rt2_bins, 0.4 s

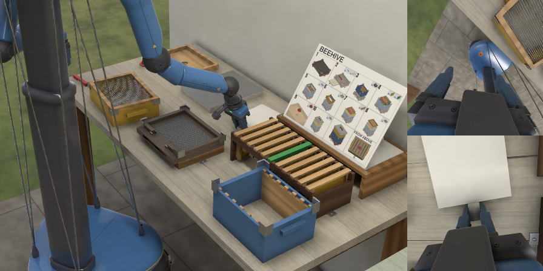R 408 -490 17, 32 -13 -94, -38 -93 0, 24. L 215 227 239, 0 1 -100, 0 -100 -1, 94. Base. Camera -1621 -1274 1381, 76 36 -54, 43 -90 1

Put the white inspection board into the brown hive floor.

0 126 130 132 128 128 132 255 128 128 128 128 128 128 0 128 128 128
